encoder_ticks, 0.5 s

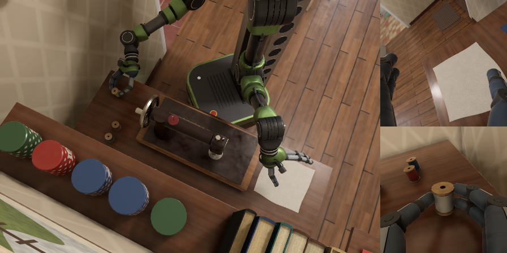R joints -13 10 72 83 -65 14, 628 67 45, 74 59 -32, 59 -80 -13, 25, tips 0 -21 144, 12 21 146, -12 22 146. L joints 75 -4 130 -4 -90 94, 96 665 179, -56 56 -61, 81 25 -52, 126, tips 0 75 145, 12 -74 147, -12 -74 147. Torso joints 574. Camera 500 719 1271, -10 -30 -95, -94 33 -1
1899,2158,2873,2993,1309,2203,25,0,-21,144,12,21,146,-12,22,146,2897,2005,3527,2005,1029,3120,126,0,75,145,12,-74,147,-12,-74,147,574

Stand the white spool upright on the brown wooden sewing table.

1941,2186,2749,3061,1219,1923,10,0,-15,143,12,16,145,-12,17,145,2897,2005,3527,2005,1029,3120,126,0,75,145,12,-74,147,-12,-74,147,574
